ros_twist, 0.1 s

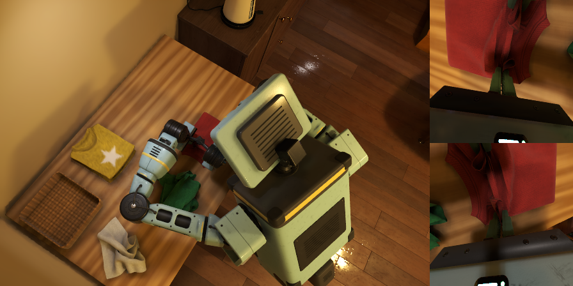R 379 74 45, 22 -28 -93, 29 -89 34, 6. L 493 114 46, -2 -35 -94, -30 90 -33, 4. Base. Camera 76 480 1412, 23 -30 -92, -61 -78 10

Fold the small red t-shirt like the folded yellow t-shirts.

right_twist: {linear: {x: 0.003, y: -0.003, z: -0.004}, angular: {x: 0.00, y: 0.00, z: 0.00}}
right_gripper: {position: 0.007}
left_twist: {linear: {x: 0.000, y: 0.000, z: 0.000}, angular: {x: 0.00, y: 0.00, z: 0.00}}
left_gripper: {position: 0.000}
cmd_vel: {linear: {x: 0.000, y: 0.000}, angular: {z: 0.00}}
